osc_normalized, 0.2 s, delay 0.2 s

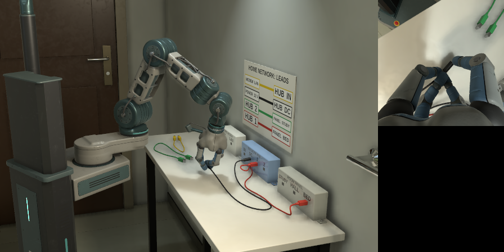R 332 -326 44, 9 29 -95, 95 -32 -1, 2, tips 0 -10 158, 48 0 157, 0 10 158, 8 0 143. Base. Camera -942 -1349 666, 72 63 -28, 66 -75 0

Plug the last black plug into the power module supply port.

[0.000, 0.000, 0.000, 0.000, 0.000, 0.000, 0.99, 0.000, 0.006, 0.000, -0.033, 0.000, 0.004, 0.000, -0.012, -0.002, 0.000, 0.000, 0.000, 0.000, 0.000, 0.000]
